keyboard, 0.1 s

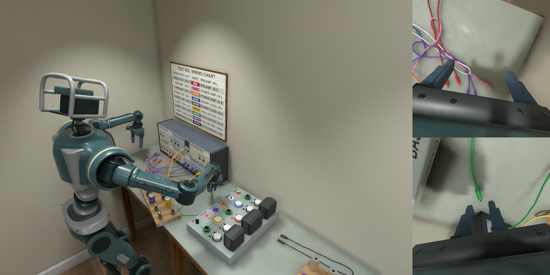R 12 913 1174, -3 92 38, -100 0 -9, 28. L -515 821 1584, -15 98 -14, -70 0 72, 98. Base. Camera 1779, -1 44 90, 100 2 0

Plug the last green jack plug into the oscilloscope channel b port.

R> f6 w2
